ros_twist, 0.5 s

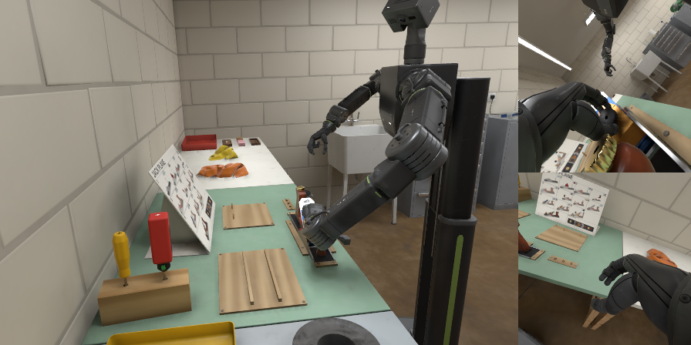R 347 -282 1027, -3 37 -93, 100 8 0, 32, tips 12 17 104, 20 62 105, 5 62 106, -8 34 56, -18 34 49. L 370 245 920, 19 -69 -70, 6 72 -69, 27, tips 14 -19 105, 20 -58 105, 5 -59 105, -8 -34 49, -18 -33 44. Base. Camera 381 1232 1357, 15 -95 -27, -99 -14 -3

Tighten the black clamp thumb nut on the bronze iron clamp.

right_twist: {linear: {x: 0.001, y: 0.000, z: 0.000}, angular: {x: 0.00, y: 0.00, z: 0.00}}
right_gripper: {position: 0.033}
right_thumb: {thumb_x: 0.000, thumb_y: 0.000, thumb_z: 0.000}
right_index: {index_x: 0.000, index_y: 0.000, index_z: 0.000}
right_middle: {middle_x: 0.000, middle_y: 0.000, middle_z: 0.000}
right_ring: {ring_x: 0.000, ring_y: 0.000, ring_z: 0.000}
right_little: {little_x: 0.000, little_y: 0.000, little_z: 0.000}
left_twist: {linear: {x: 0.000, y: 0.001, z: 0.000}, angular: {x: 0.31, y: -1.18, z: -1.22}}
left_gripper: {position: 0.012}
left_thumb: {thumb_x: 0.000, thumb_y: 0.000, thumb_z: 0.000}
left_index: {index_x: 0.000, index_y: 0.000, index_z: 0.000}
left_middle: {middle_x: 0.000, middle_y: 0.002, middle_z: 0.000}
left_ring: {ring_x: -0.001, ring_y: -0.002, ring_z: -0.002}
left_little: {little_x: -0.001, little_y: -0.002, little_z: 0.000}
cmd_vel: {linear: {x: 0.000, y: 0.000}, angular: {z: 0.000}}
